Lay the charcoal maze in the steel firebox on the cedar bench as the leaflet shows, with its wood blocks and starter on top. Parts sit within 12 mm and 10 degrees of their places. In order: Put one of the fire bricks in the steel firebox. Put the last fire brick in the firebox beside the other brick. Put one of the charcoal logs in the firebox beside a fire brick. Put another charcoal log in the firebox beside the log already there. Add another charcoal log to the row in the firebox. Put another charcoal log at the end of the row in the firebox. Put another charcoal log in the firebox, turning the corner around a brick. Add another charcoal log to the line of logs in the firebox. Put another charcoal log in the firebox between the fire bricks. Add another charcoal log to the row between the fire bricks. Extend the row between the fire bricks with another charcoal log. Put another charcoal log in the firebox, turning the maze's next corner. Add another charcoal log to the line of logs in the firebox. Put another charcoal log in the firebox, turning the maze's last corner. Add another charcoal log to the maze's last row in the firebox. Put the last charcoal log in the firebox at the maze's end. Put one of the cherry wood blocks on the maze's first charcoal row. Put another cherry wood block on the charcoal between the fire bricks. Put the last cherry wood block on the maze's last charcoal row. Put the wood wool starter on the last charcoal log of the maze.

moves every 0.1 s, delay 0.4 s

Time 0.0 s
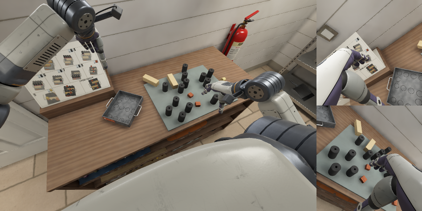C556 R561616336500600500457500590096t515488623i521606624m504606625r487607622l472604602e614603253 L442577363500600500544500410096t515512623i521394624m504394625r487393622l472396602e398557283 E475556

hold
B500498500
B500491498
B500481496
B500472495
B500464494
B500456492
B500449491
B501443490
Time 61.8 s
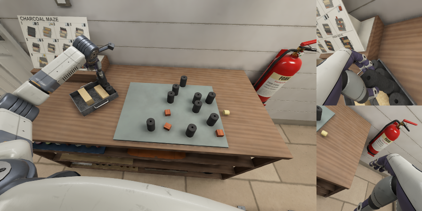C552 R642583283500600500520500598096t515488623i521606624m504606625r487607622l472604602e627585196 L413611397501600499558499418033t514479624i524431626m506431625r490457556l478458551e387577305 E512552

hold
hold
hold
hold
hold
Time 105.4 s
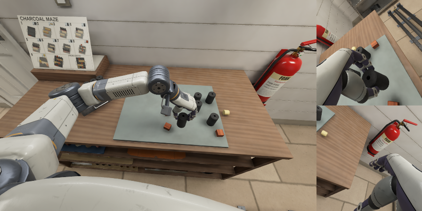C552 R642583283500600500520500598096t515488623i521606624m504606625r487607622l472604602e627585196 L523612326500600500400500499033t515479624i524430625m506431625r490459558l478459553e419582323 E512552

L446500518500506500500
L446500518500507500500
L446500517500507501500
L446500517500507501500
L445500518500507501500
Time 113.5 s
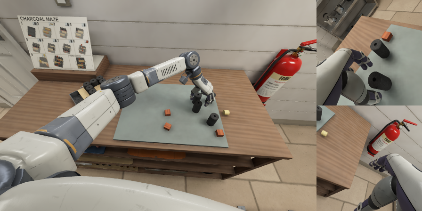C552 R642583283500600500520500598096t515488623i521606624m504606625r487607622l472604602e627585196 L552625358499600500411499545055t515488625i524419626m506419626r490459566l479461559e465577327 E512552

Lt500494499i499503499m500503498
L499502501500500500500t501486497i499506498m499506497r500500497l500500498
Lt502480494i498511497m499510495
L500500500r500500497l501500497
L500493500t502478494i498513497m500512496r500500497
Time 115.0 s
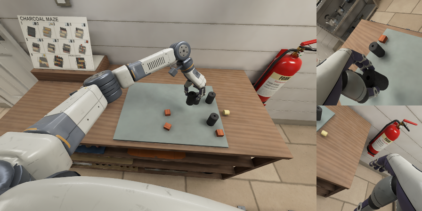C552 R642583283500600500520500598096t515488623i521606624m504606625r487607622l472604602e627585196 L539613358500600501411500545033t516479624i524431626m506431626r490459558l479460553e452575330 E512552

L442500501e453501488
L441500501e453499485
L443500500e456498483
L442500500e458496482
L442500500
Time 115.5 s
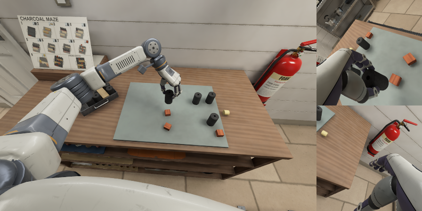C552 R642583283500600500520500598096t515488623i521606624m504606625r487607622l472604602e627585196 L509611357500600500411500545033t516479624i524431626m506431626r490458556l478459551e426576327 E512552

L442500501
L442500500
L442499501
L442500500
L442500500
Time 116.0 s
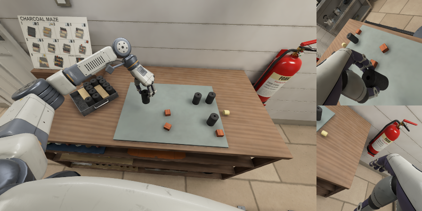C552 R642583283500600500520500598096t515488623i521606624m504606625r487607622l472604602e627585196 L480611357500600500411500545033t516479624i524431626m506431626r490458556l478459551e403575318 E512552

L443500500e474488478
L442500501e477487480
L442500501e480488481
L442500500
L443499500
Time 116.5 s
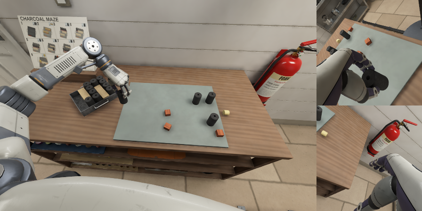C552 R642583283500600500520500598096t515488623i521606624m504606625r487607622l472604602e627585196 L451611357500600500411500545033t516479624i524431626m506431626r490458556l478459551e387572307 E512552

L443500500
L442500501
L444500501
L447500500
L457500500
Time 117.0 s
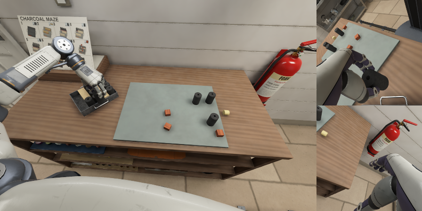C552 R642583283500600500520500598096t515488623i521606624m504606625r487607622l472604602e627585196 L421611357500600500411500545033t516479624i524431626m506431626r490458556l478459551e377567297 E512552

L470500500
L485499501
L495499500
hold
hold
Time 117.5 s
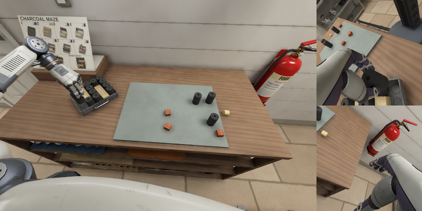C552 R642583283500600500520500598096t515488623i521606624m504606625r487607622l472604602e627585196 L396611357500600500411500545033t516479624i524431626m506431626r490458556l478459551e374564292 E512552

L500506500
L500513500
L501522500
L501527500501500499500e500503499
L500530500e501505500
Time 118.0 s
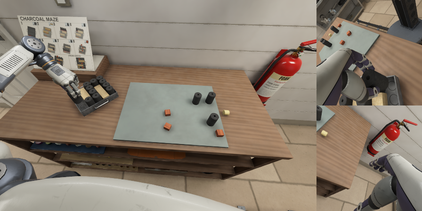C552 R642583283500600500520500598096t515488623i521606624m504606625r487607622l472604602e627585196 L394611357500600500411500546033t516479624i524431626m506431626r490458556l478459551e374564292 E512552

L500529500
L501527499
L501522499
L500516499
L501510499
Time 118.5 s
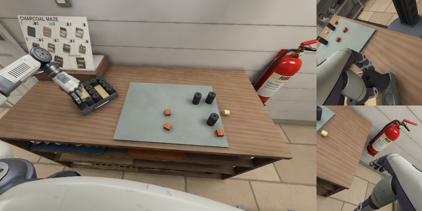C552 R642583283500600500520500598096t515488623i521606624m504606625r487607622l472604602e627585196 L394623357501600501411500545033t516479624i524431626m506431626r490458556l478459551e374566292 E512552

L501505500
hold
hold
Lt500484496i499509498m500508497
L500500500t500494499i500503499m500503499
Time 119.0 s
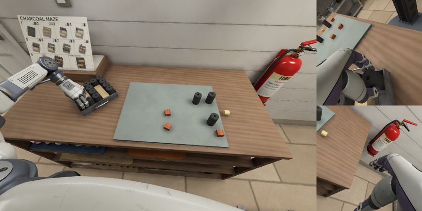C552 R642583283500600500520500598096t515488623i521606624m504606625r487607622l472604602e627585196 L394632357501600501411500545033t516479624i524431625m506431626r490458556l478459551e375570293 E512552

L500499500t500501500i500499500m500499500
L500497500t500503500i500496500m500497500
L500489500t500505500i500495500m500495500
L502480500t500516499i499482499m500482499r500500503l500501501
L510472501t500512500i499485500m500484500r500501504l501502505
L522470502500499500500t500507500m500489500r500500505l500501504
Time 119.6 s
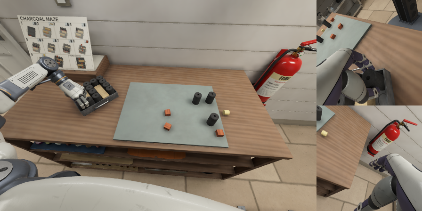C552 R642583283500600500520500598096t515488623i521606624m504606625r487607622l472604602e627585196 L394632357501600501411500546035t515481624i525430625m506430626r490458556l478459551e375570293 E512552

L538479503500496500500i500498500m500498500r500500504l500501503
L550492504500493500500r500500503l500500502
L557500505499489500500
L558502505499487500500r500500502l501500502e505504506
L558501505500486500500e506503508
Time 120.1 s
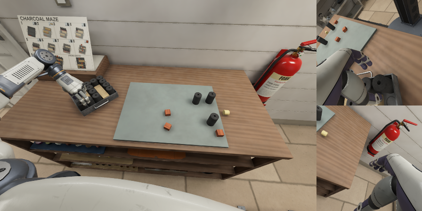C552 R642583283500600500520500598096t515488623i521606624m504606625r487607622l472604602e627585196 L398622357501600501411500545067t515494624i524413625m506413626r490458560l478460555e374567292 E512552

L559501505501486499500r500500502l500500502
L558501505501485499500r500501501l500500502
L558502505500485499500
L557501505500486500500r500501501
L558501505500486500500
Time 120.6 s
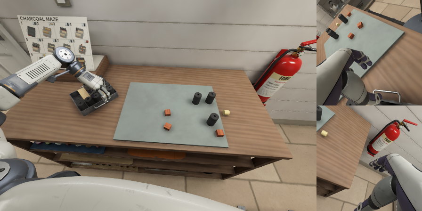C552 R642583283500600500520500598096t515488623i521606624m504606625r487607622l472604602e627585196 L425621360499600500404499528066t515494624i524413625m506413626r490458564l479461558e376569295 E512552

L558501505500485499500e518507518
L558501505500485499500
L557501506501486500500
L558501505501486500500
L558501505500486500500
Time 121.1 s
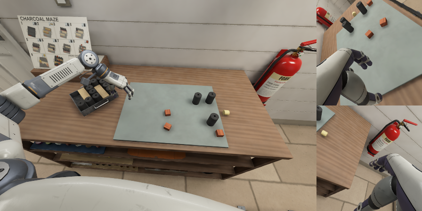C552 R642583283500600500520500598096t515488623i521606624m504606625r487607622l472604602e627585196 L454621362499600500400499504066t515494624i524413625m506413626r490459566l478461560e383574301 E512552

L558500505500485499500
L558501505501485499500
L557501505501486500500
L557501505500486500500e543504520
L558501505500485500500e547503519
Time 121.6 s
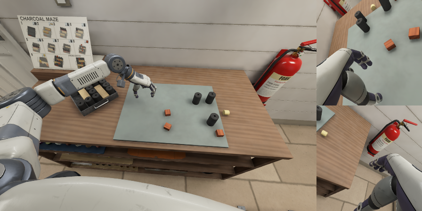C552 R642583283500600500520500598096t515488623i521606624m504606625r487607622l472604602e627585196 L483622365499600500402499479066t515494624i524413625m506413626r490459566l478461560e396578312 E512552

L557501505501485500500e549503516
L558501505501486500500
L557501505500486500500
L557501505500486500500
L556502505500489500500
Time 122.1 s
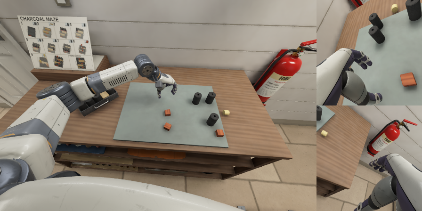C552 R642583283500600500520500598096t515488623i521606624m504606625r487607622l472604602e627585196 L512622368500600500411500455066t515494624i524413625m506413626r490459566l478461560e417581323 E512552

L553501505501492500500
L542501504501495500500
L529501503
L514501502
hold
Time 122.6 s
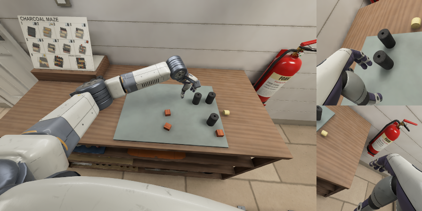C552 R642584283500600500520500598096t515488623i521606624m504606625r487607622l472604602e627585196 L542623371500600499423499436066t515494624i524413625m506413626r490459566l478461560e445582328 E512552

hold
hold
hold
L500510501t500488500i500512500m500512500
L500520501e501505498
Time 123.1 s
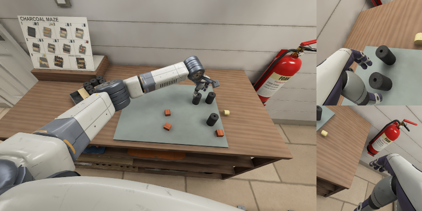C552 R642584283500600500520500598096t515488623i521606624m504606625r487607622l472604602e627585196 L555623372500600500426500432066t515494624i524413625m506413626r490459566l478461560e459581327 E512552

L500523501t500489500i500512500m500512500
L500517501t500490500i500512500m500513500
L500510500t500491500i500511500m500511500
Lt500498500i500502500m500506499
L500502499t500496499i499502499m500502498
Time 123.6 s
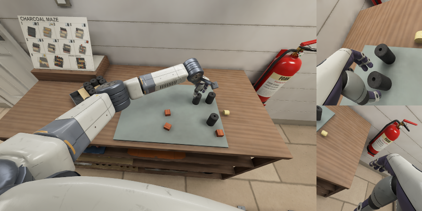C552 R642584283500600500520500598096t515488623i521606624m504606625r487607622l472604602e627585196 L555627372500600500426500432049t515486625i524422625m506422626r490459566l478461560e460582327 E512552

Lt501487497i499505498m500505497r500500498l500500498
Lt502480495i499509498m500508497r500500497l501500497
L500500500t502480495i499510498m500509497
L500493500500499500500t502479495i498511498m500511497r500500497l501499497
L499484500r500500497
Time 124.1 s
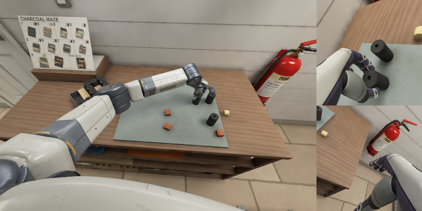C552 R642584283500600500520500598096t515488623i521606624m504606625r487607622l472604602e627585196 L555631373500600500426500432036t515481625i524430626m506431626r490459566l478461560e460584326 E512552

L493469500i498512497l500500498
L484460500r500500497l500500498
L469461499
L457469499r500499497l500499498
L448481499e450494503
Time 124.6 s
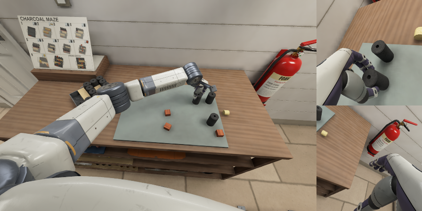C552 R642584283500600500520500598096t515488623i521606624m504606625r487607622l472604602e627585196 L555629372500600500427500432033t515479624i524430626m507431626r490459561l479460555e459583326 E512552

L444489498e446496499
L443496498t502480495r499499498l500499498
L443499498
L442500498
L442500498
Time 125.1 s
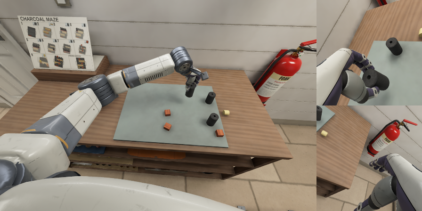C552 R642584283500600500520500598096t515488623i521606624m504606625r487607622l472604602e627585196 L539613372500600501427501432033t515479624i524430626m507431626r491459558l479459553e443578329 E512552

L442500498
L443500498
L443500498e453491477
L443500498e454487475
L443500498e457488472
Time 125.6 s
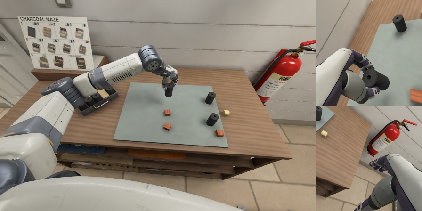C552 R642584283500600500520500598096t515488623i521606624m504606625r487607622l472604602e627585196 L510612371500600501427501432033t515480624i524430625m507432626r490458556l478458551e416579323 E512552

L443500498e461489470
L442500498e463486469
L442500498
L442499498
L444499498
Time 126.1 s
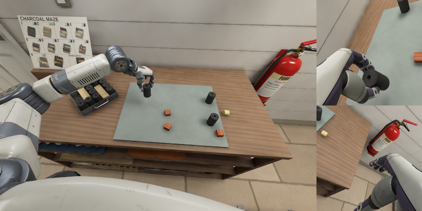C552 R642583283500600500520500598096t515488623i521606624m504606625r487607622l472604602e627585196 L481611369500600500427500432033t515480624i524430625m507432626r490458556l478458551e393574311 E512552

L443500498
L443500498
L442500498
L443500499
L443500498
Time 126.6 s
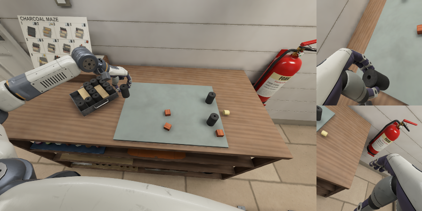C552 R642583283500600500520500598096t515488623i521606624m504606625r487607622l472604602e627585196 L452611368500600500427500432033t515480624i524430625m507432626r490458556l478458551e376567294 E512552

L443500498
L443499498
L443499498
L445500498
L447500499
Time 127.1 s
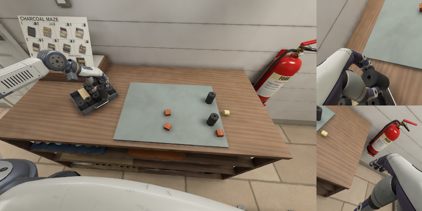C552 R642583283500600500520500598096t515488623i521606624m504606625r487607622l472604602e627585196 L423611367500600500427500432033t515480624i524430625m507432626r490458556l478458551e367558280 E512552

L458500499
L470500499
L484500499
hold
hold
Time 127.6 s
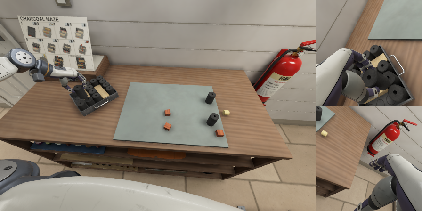C552 R642583283500600500520500598096t515488623i521606624m504606625r487607622l472604602e627585196 L395611366500600500427500432033t515480624i524430625m507432626r490458556l478458551e364552272 E512552

hold
L500506501
L499513501
L499522501
L499526500
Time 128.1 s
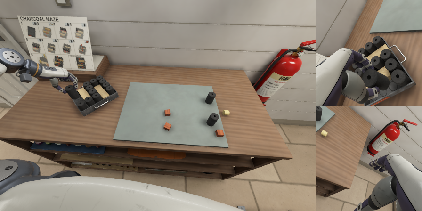C552 R642583283500600500520500598096t515488623i521606624m504606625r487607622l472604602e627585196 L386611365500600500427500432033t515480624i524430625m507432626r490458556l478458551e363551271 E512552

L500529500501500499500
L501530500
L501527499
L501522499
L500516499
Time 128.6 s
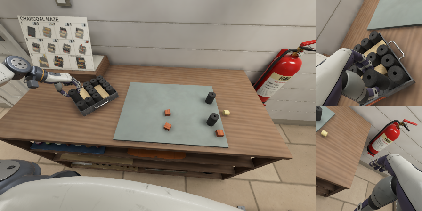C552 R642583283500600500520500598096t515488623i521606624m504606625r487607622l472604602e627585196 L386620366500600500427500432033t515480624i524431625m507432626r490458556l478458551e364553272 E512552

L500510499
L500504500
L500501500
hold
hold
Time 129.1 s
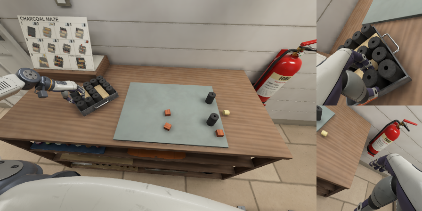C552 R642583283500600500520500598096t515488623i521606624m504606625r487607622l472604602e627585196 L386632365501600501427501432033t515480624i524431625m507432626r490458556l478458551e365557274 E512552

Lt501489499i500505499m499505499
L500500500t499500500i500501500m500501500
L500499500t500502500i500498500m500498500
L500497500t500504500i499496500m501496500
L500490500t500509500i499488500m500486500r500501502l500501501
L502481500t500515500i500483500m500482500r500501506l501503503
L512472498t500509500i500487500m500486500r500501505l501502505
L526470495m500494499l500501503
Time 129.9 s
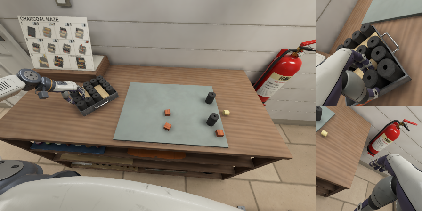C552 R642583283500600500520500598096t515488623i521606624m504606625r487607622l472604602e627585196 L386632365501600501427501432038t515482624i524429626m506430626r490458556l478458551e365557274 E512552

L540479493500501500500i500499500r500500502l500500502
L551492492r500500502l500500502
L556500491499502500500r500500502
L557501491r500500502
L557501491500502500500r500500502l501500502
